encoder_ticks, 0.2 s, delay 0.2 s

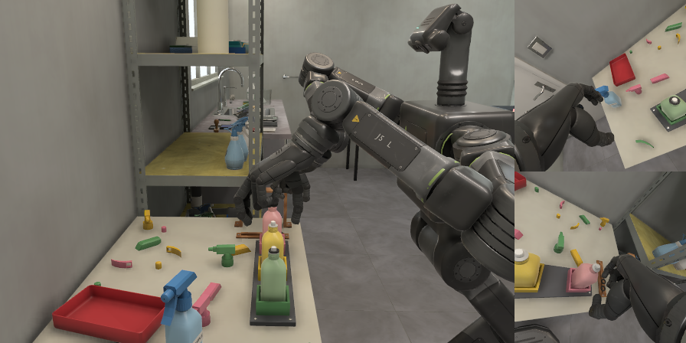R joints 122 26 -124 135 67 -82 137, 371 -124 162, 1 1 -100, 89 -45 1, 22, tips 17 21 107, 17 73 107, 6 43 74, -10 40 66, -21 39 60. L joints 75 73 -47 121 73 -89 43, 429 328 292, 0 0 -100, -100 0 0, 68, tips 15 -5 124, 24 -88 125, 6 -89 125, -10 -40 66, -22 -39 59. Torso joints 295. Base. Camera 436 1033 564, 3 -96 -26, -100 -3 0
3439,2341,637,3584,2806,1111,3606,22,17,21,107,17,73,107,6,43,74,-10,40,66,-21,39,60,2903,2882,1514,3428,2883,1039,2536,68,15,-5,124,24,-88,125,6,-89,125,-10,-40,66,-22,-39,59,295,0,0,2048

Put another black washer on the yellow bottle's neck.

3275,2441,613,3453,2835,984,3820,22,17,21,107,17,72,107,6,43,73,-10,40,66,-21,39,59,2902,2883,1514,3428,2883,1040,2535,68,15,-6,124,24,-88,125,6,-89,125,-10,-40,66,-21,-39,59,295,0,0,2048
